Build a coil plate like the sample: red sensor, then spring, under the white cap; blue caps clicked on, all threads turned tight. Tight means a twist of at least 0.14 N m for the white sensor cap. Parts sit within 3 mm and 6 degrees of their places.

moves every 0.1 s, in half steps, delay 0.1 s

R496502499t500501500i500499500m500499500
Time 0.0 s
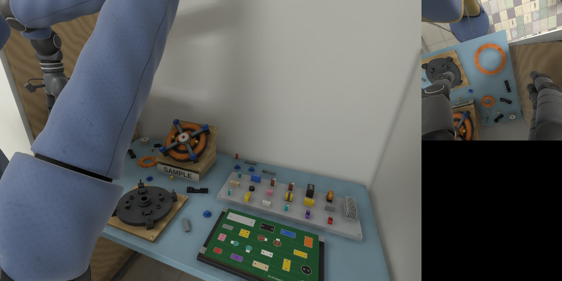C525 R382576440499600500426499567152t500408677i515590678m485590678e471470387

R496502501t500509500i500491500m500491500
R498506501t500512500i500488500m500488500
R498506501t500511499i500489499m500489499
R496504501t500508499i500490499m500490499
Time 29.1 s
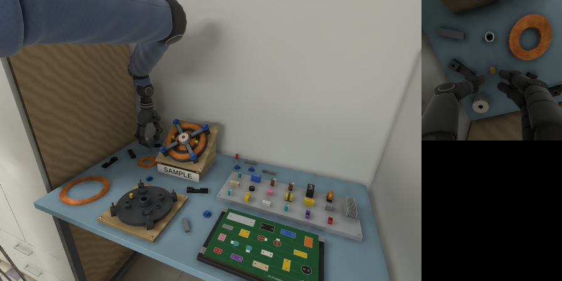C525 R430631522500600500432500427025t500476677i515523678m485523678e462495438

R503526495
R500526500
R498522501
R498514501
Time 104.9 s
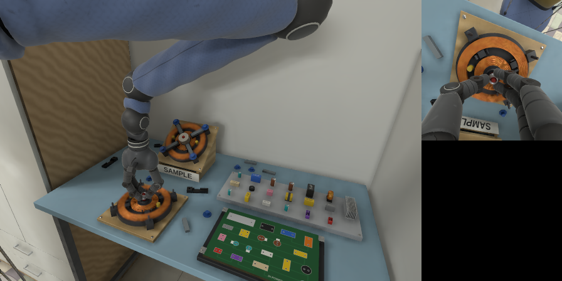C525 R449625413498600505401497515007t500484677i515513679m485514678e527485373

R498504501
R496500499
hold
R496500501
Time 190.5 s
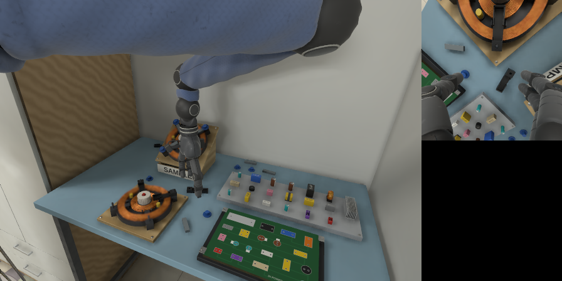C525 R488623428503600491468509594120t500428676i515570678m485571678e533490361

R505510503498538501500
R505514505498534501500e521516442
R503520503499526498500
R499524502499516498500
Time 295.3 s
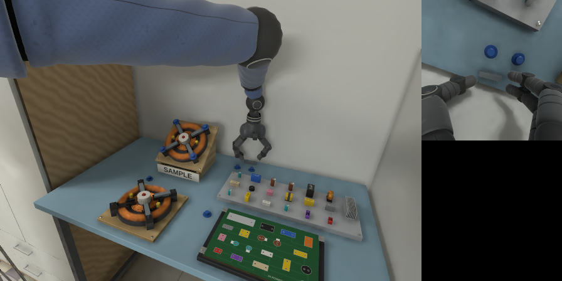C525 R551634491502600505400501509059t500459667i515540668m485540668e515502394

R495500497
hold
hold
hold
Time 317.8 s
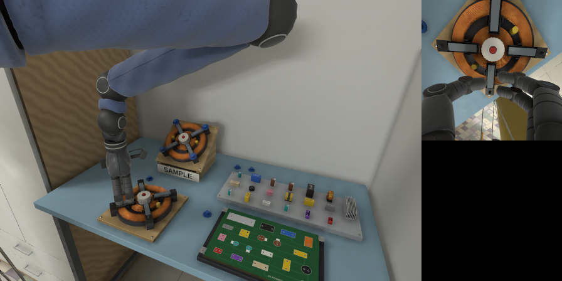C525 R434625408499600499537500407020t500478659i515520660m485520660e519490388

R498498501
hold
hold
hold
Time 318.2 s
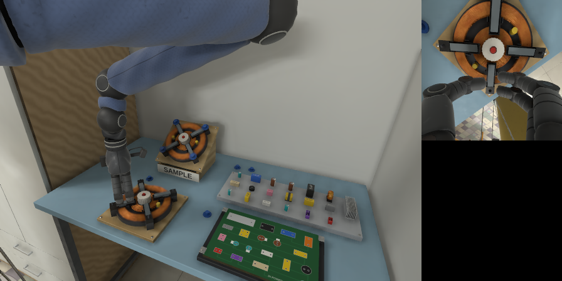C525 R434624408499600499537500407020t500478659i515520660m485520660e519489388

R510500507t500493500i500507500m500507500
R527500515t500490500i500510500m500510500
R553500525m500509500
R577498530500498500500
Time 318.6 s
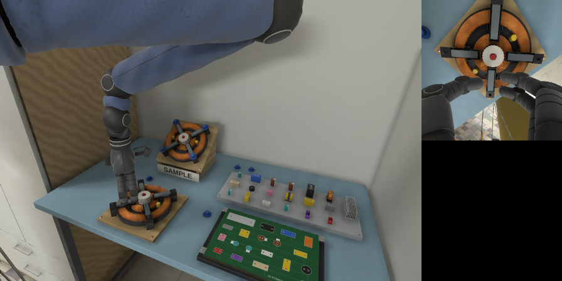C525 R438624410499600499537499407034t500471659i515527660m485527660e521488386

R592498532
R599498532499498498500e569484354
R599498532499498498500e559484363
R599498534e552488369
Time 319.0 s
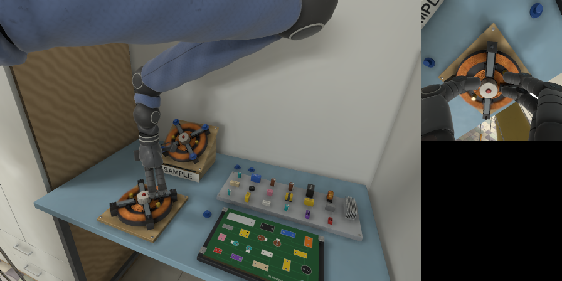C525 R459623416499600499539499408040t500468659i515530661m485530660e528485371

R599500534502498499500e546498375
R600498536e540498385
R598500539499498498500
R596500544499498498500
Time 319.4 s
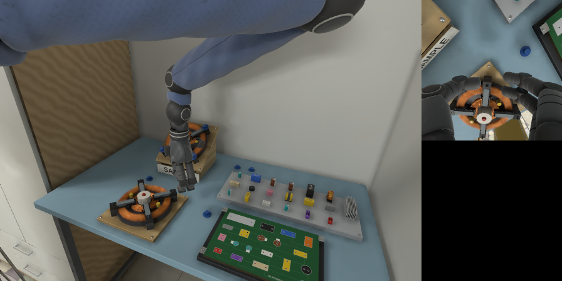C525 R482623424499600499540500408040t500468659i515530661m485530660e533481359

R591500551502498499500e527524420
R591500555502498499500e524536431
R587502558e517528451
R584502563501498498500e510518470
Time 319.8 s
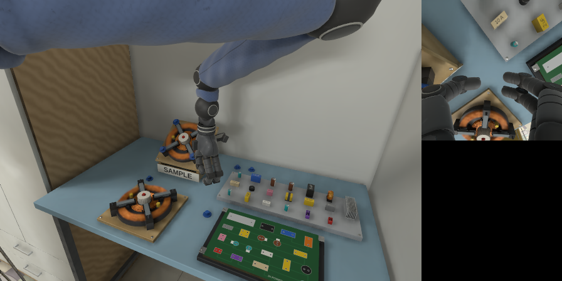C525 R503623435499600499542500409040t500468659i515530661m485530660e535483354

R578504569e506516484
R575504574501498498500e503518495
R574504577501498498500e498516509
R570506578501498498500
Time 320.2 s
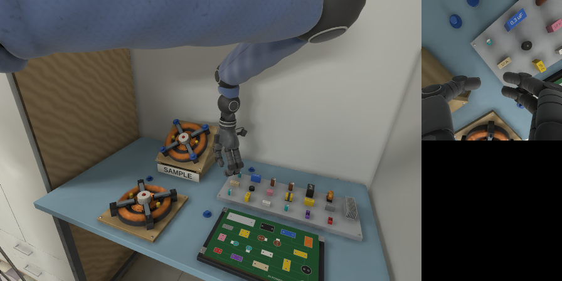C525 R521624450499600499543500410040t500468659i515530661m485530660e533485360

R570508578501498498500
R570510578502498499500
R570514578502498499500
R569520574501498498500
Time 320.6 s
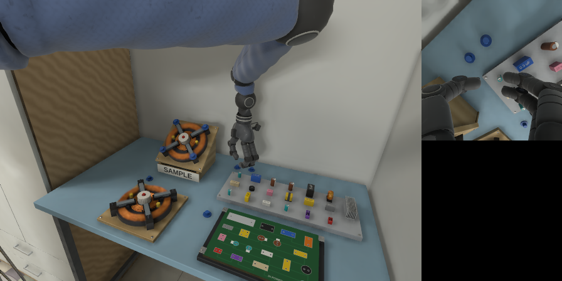C525 R537625466499600499544500410040t500468659i515530661m485530660e528487373

R559526560
R546532545501498498500
R525540522
R504538507
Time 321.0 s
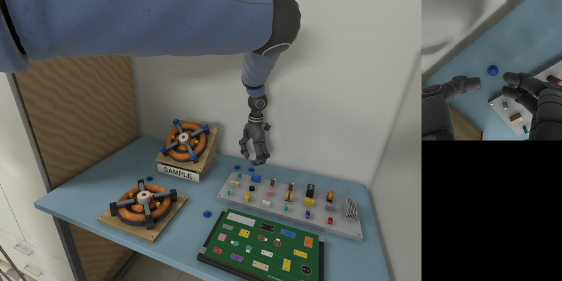C525 R550632478499600499546500411040t500468659i515530661m485530660e520494386

R494530500
R494518500
R494508502
hold
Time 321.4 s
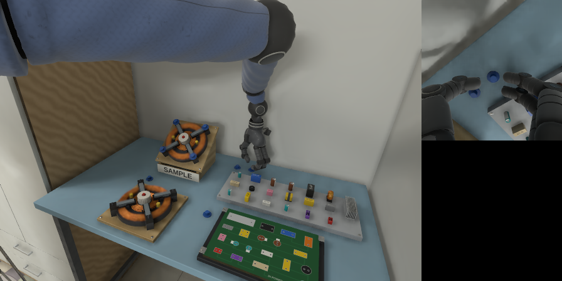C525 R551637478500600500546500411040t500468659i515530661m485530660e519498388

hold
hold
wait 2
R495500497
R493500498
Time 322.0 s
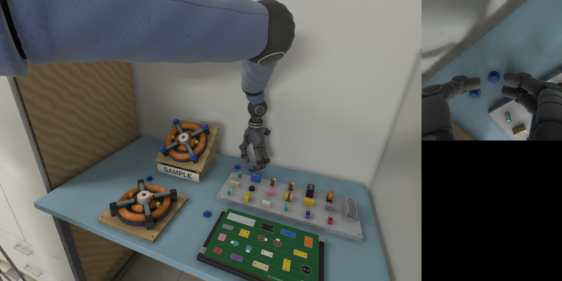C525 R550637478500600500546500411040t500468659i515530661m485530660e519498388

hold
hold
hold
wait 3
R499508496
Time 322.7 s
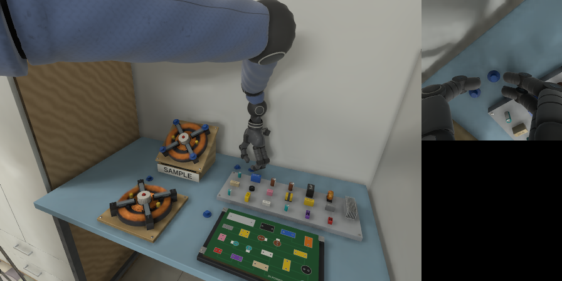C525 R550637478500600500546500411040t500468659i515530661m485530660e519498388

R500518494
R500526494
R497526497
R494520500
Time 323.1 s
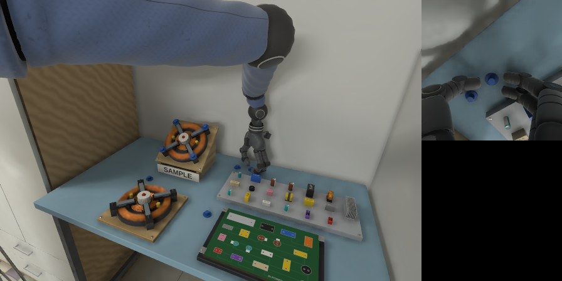C525 R551641477500600500546500411040t500468659i515530661m485530660e519500388

R494512502
hold
R496504499i500501500
hold
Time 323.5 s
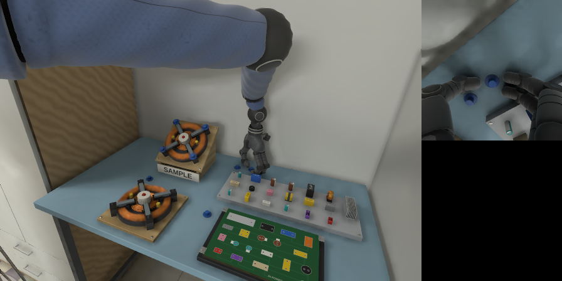C525 R551643477500600500546500411040t500468658i515530660m485530660e519502388

hold
Rt500505500i500496500m500496500
Rm500495500
Ri500495500
Rt500503500i500496500m500495500
Ri500496500m500495500
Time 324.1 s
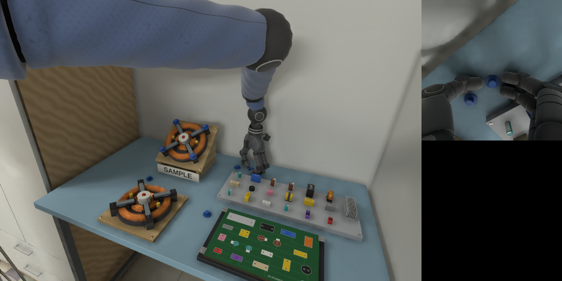C525 R551643478500600500546500411031t500473658i515526660m485526660e519502388

Rt500502500i500496500
Rt500503501i500496501m500496501
Rt500503501i500496501m500496501
Rt500504500i500496500m500495500
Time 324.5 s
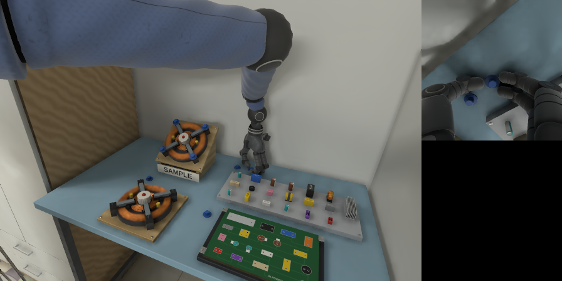C525 R551643478500600500546500411024t500475658i515522660m485521660e519502388

Rt500504500i500495500m500495500
Rt500504500i500495500m500495500
Rt500501499i500498499m500498499
Rt500504497i500497497m500496497
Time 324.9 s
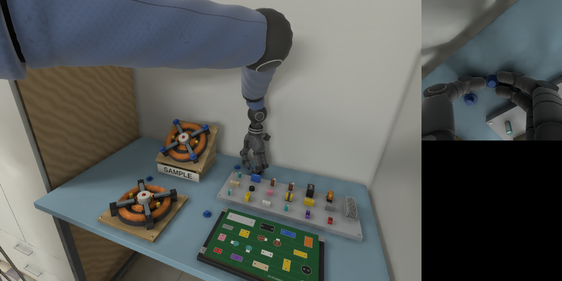C525 R551643477500600500546500411019t500477659i515519661m485518661e519502388

Rt500506496i500495497m500495497
hold
R496496499t500507497i500494498m500494498
R496490499
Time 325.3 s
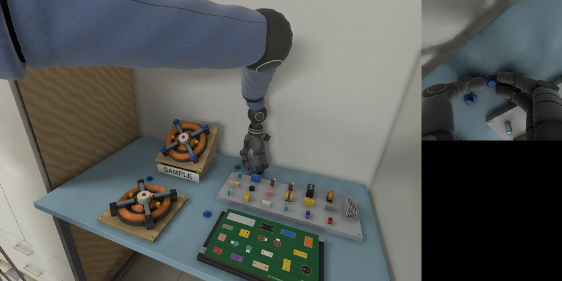C525 R551643477500600500546500411019t500477658i515519660m485518660e519502388

R496482499m500494497
R496478499
R496484499
hold
